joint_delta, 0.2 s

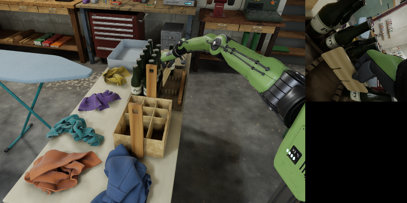R joints -62 96 31 24 96, 262 -879 155, -17 -47 -87, 94 -34 0, 0, tips 16 39 124, 23 54 125, 7 53 125, -10 42 56. Torso joints 714. Base. Camera 516 248 773, -11 -78 -61, -99 14 1

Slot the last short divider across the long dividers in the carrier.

R502497510488496500t501513495i499494498m499494497r500500500 T528 B500500500
